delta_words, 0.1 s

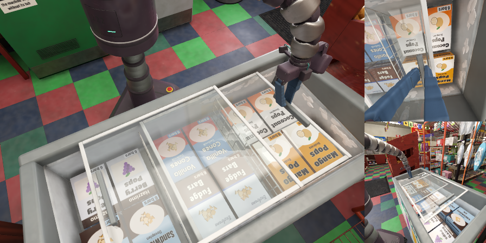R 403 747 509, 10 98 -19, 89 0 46, 16. Camera 1540, 0 87 49, 100 0 0

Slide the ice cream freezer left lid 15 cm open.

R right 11 away 5 tipnear 1 close 6
